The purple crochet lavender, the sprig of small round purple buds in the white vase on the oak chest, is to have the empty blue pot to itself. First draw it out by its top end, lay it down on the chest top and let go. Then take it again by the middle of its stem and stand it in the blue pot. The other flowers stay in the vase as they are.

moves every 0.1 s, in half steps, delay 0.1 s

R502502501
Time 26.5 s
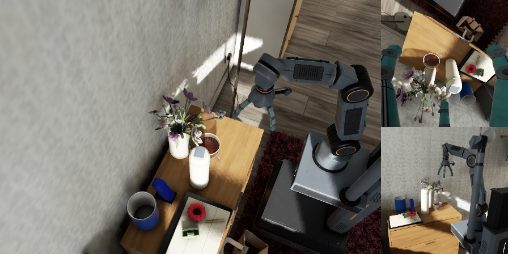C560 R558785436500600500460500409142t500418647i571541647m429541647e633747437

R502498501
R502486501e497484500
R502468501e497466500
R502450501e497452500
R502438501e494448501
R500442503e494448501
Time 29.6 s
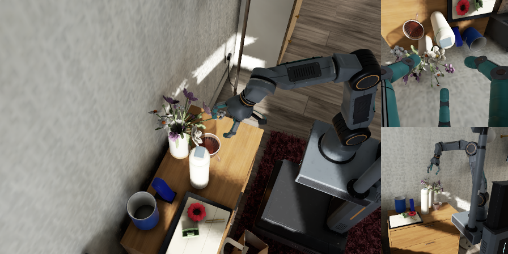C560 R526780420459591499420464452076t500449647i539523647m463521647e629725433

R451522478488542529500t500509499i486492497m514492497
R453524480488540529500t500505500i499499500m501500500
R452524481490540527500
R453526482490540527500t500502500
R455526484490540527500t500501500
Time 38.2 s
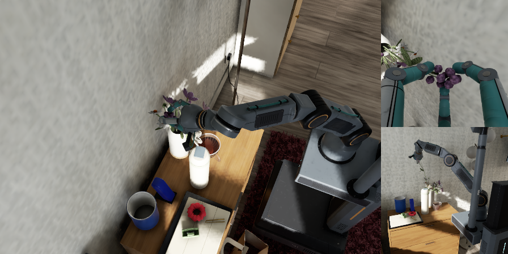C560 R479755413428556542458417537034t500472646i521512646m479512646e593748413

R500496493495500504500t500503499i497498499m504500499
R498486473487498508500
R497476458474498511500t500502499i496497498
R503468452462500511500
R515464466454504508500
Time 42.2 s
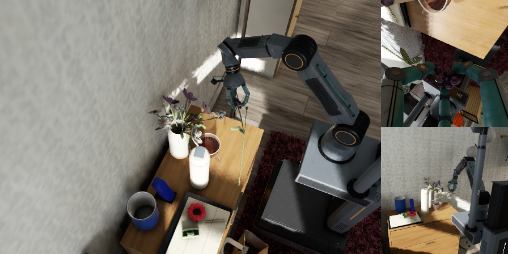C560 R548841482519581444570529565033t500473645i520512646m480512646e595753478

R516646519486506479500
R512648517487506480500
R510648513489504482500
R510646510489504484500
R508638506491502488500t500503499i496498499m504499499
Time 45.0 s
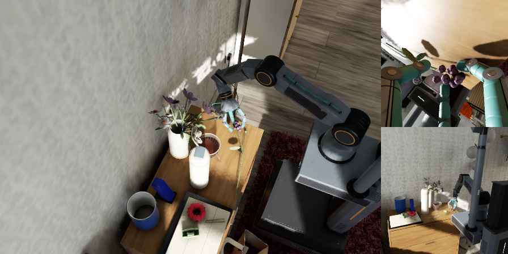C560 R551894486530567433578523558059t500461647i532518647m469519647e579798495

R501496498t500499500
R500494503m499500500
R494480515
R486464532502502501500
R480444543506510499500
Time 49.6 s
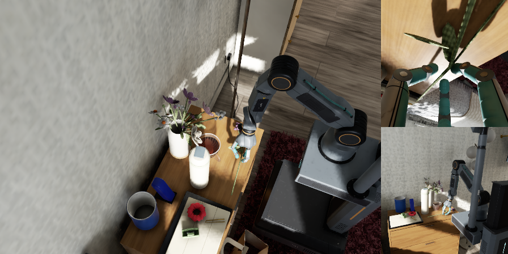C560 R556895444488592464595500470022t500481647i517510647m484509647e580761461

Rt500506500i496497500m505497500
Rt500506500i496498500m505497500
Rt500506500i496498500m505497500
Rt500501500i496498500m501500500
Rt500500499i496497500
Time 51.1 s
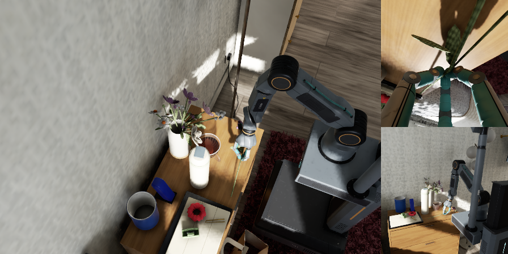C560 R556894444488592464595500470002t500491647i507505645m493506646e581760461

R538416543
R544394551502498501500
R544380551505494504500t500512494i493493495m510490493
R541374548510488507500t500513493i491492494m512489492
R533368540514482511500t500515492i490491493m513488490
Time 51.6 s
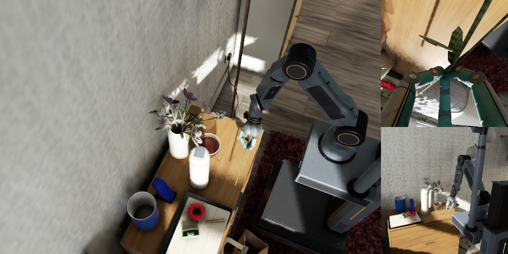C560 R562878452487593464595502470002t500491647i507505645m492505646e595747464

R525364534518476513500
R513360522521472516500
R502360514523470520500t500514492
R488362503524468521500
R476368492526466522500
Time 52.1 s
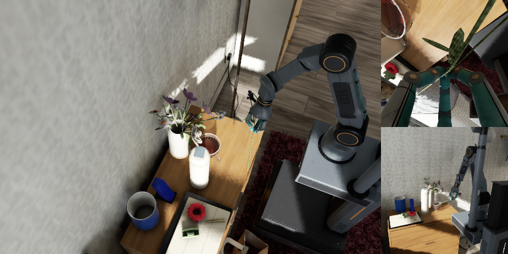C560 R566847458482595475598516489001t500491647i506504645m493505646e625727452

R464376481526466522500
R456386472526466522500
R449396464528464523500t500511494i497495497m508491494
R441406459526464525500
R436414452526464525500
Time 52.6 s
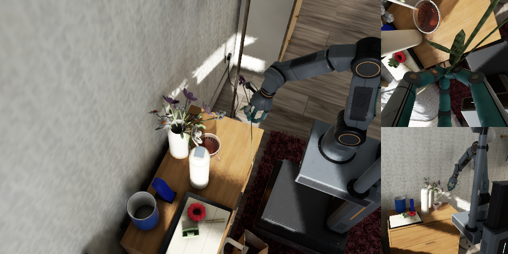C560 R558823454472595488594530517001t500491647i507504645m493504646e640722442

R431420449525466524500t500512493i495494497
R427426443526466525500i496495497
R423432440526466525500i495494497
R419438437526464525500i496495497
R416444435526464525500i496494497
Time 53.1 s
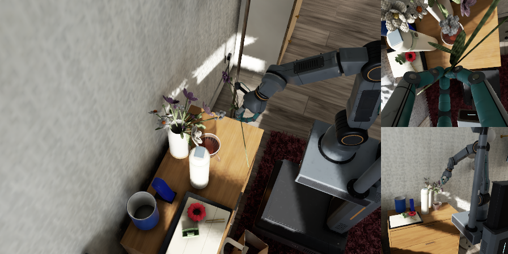C560 R543807444458591497580539545001t500491646i507504645m493505646e641722439

R414450431525464524500t500513493i494493496m510489493
R411454429526464525500i496494497m508490494
R409458425526464525500
R407462423525464526500i495494496m510489493
R404468421525464526500t499515492i493493495m511488491
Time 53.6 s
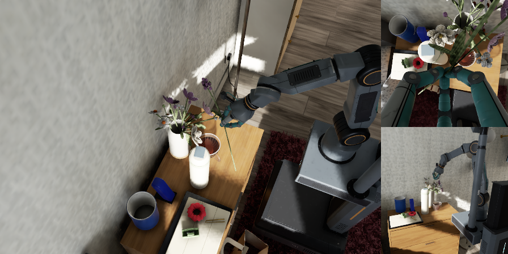C560 R524796430445583501559538571001t500491646i507504645m492504646e633723435

R401472421525464526500t499515491i492492494m512488490
R400478420526466525500i493492495m512488491
R401482419526466525500t499514492
R399486417525464526500
R398492416525464526500
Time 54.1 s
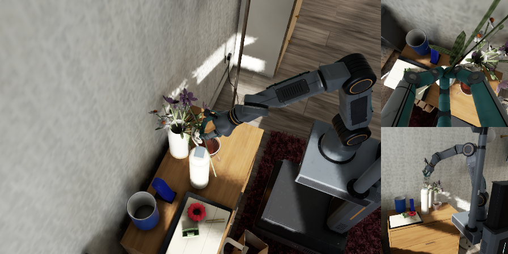C560 R505791415433574501537532587000t500491646i506503644m493504646e622727430

R398496416525464526500
R396502415526464525500
R393508415526464525500
R393514415526464525500
R393522415525464526500
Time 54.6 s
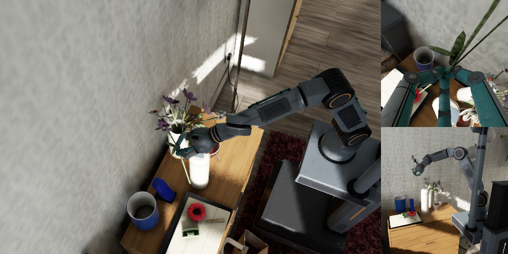C560 R481790396421561495506516598000t500491646i506503644m493504646e603738421

R393528415525464526500t499515492i494494496m511488491
R393536415525464526500
R394544418525466526500
R397556421525466526500
R403564425524468525500
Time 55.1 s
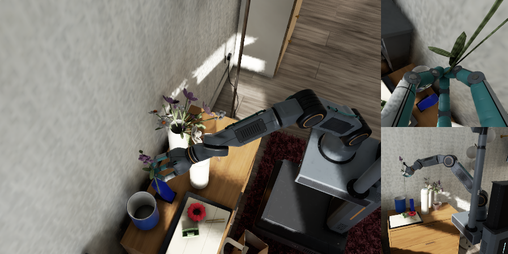C560 R459796378414549485481497598000t500491646i506503644m493504646e585756413

R418566439520472520500
R436560455515478516500
R462540474509486512500
R483522490504492508500
Rt499513492i497496498m509488493
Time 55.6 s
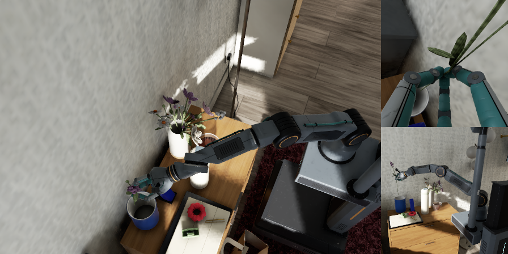C560 R444807367412542476466482592000t500492646i506503644m493504646e573774408

Rt499511494i500498500m507490495
Rt499512493
Rt499512493i499497499m507490494
Rt499513493
hold
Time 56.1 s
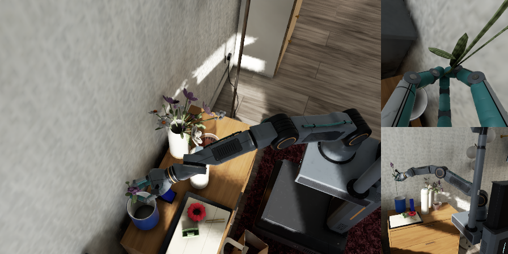C560 R444807367412541475465481592001t500492646i507504645m493505646e573775409

R505500504
hold
hold
hold
hold
R513520500506498499500
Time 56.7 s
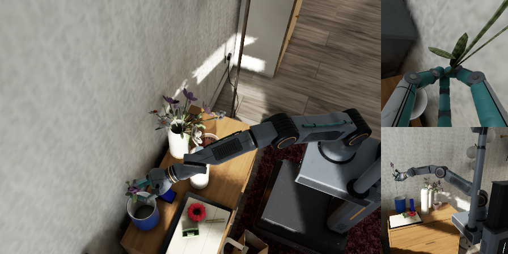C560 R444807367412541475465481592001t500492646i507504645m492505646e573774409

R525542496511496498500
R533572492520494497500
R532594487526492495500
R525608484532490494500
R516616482535488494500
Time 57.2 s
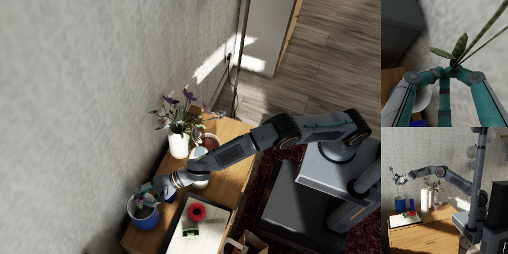C560 R448818366414545477462472588001t500492646i507504645m492505646e575773408

R508618483536488492500
R500616483535488494500
R496614485533488492500
R495608486529490494500
R494594491525492496500
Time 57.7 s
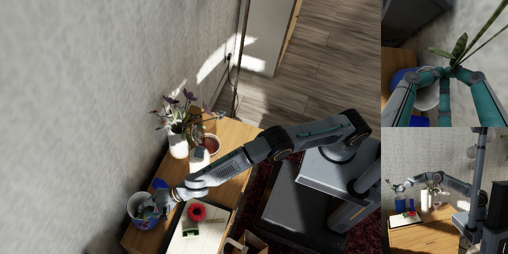C560 R449842362418555482453454575001t500492646i507504645m493505646e571785403

R495582494520494497500
R497566498514494498500
R498552499511496498500
R500532500
R502516501
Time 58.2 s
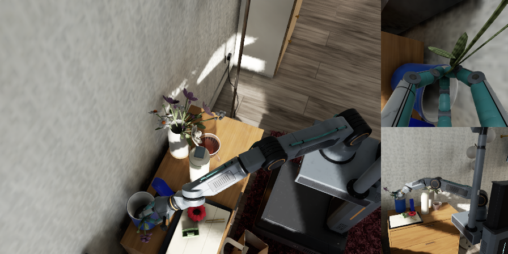C560 R447857361420559486449446567001t500492646i507504645m493505646e567800400

hold
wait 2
Rt499509495i498498499m506493495
Rt500503499i499499500m502497499
Rt500499500i501501500m499500500
Rt500497500i503501500m497501500
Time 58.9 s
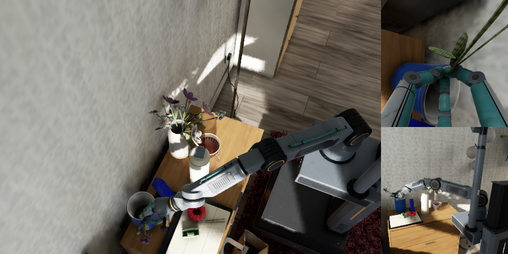C560 R448858361420559486449446566001t500491646i507504645m492505646e567801400

Rt500495500i505502500m496502500
Rt500482499i516509500m484508499
Rt500478499i517510501m481510500
Rt500484500m485508500
Rt500494500m493504501
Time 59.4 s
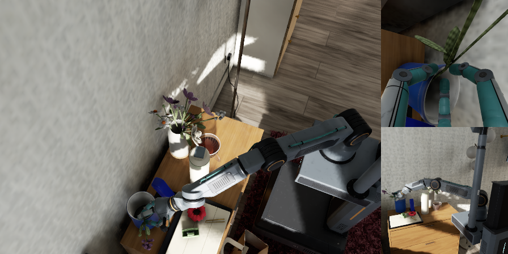C560 R447858361420559486449446566037t500472646i522512646m477513646e567801400

hold
Ri501501500
R504498501
R507496500
R513492502
R521488506
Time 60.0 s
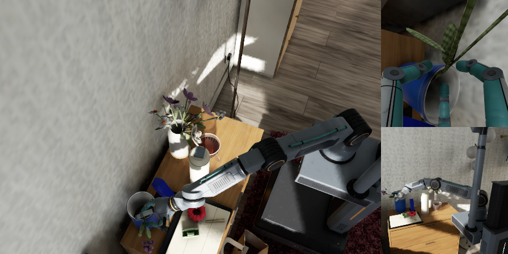C560 R448858361420559486449446566045t500469646i526515646m473515647e568799400

R531478508
R544464511
R560444513
R574426515
R582414517
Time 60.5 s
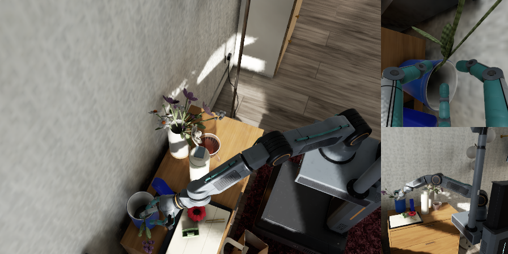C560 R455851362420559486449445566045t500469646i526515646m473515647e573782401

R584412515
R574424515
R559440511
R538464509
hold
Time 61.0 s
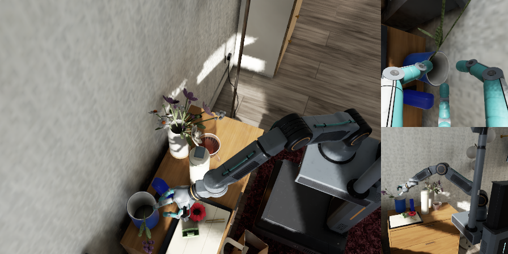C560 R469835365420559486449446566045t500469646i526515646m473515647e583763403

hold
hold
hold
hold
hold
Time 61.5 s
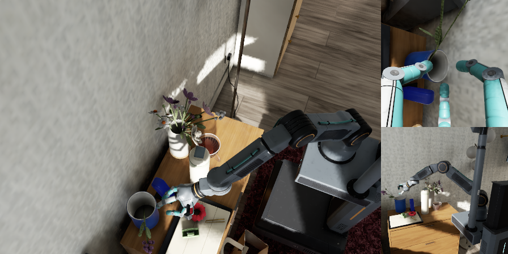C560 R470834365420559486449446566045t500469646i526515646m473515647e584762403

hold
hold
hold
hold
hold
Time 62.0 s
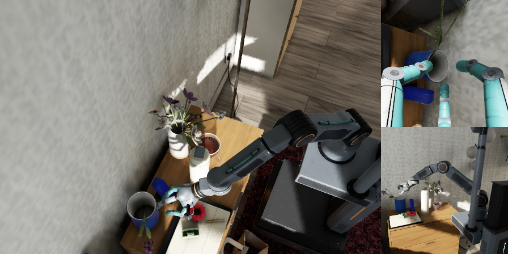C560 R470834365420559486449446566045t500469646i526515646m473515647e584762403

done
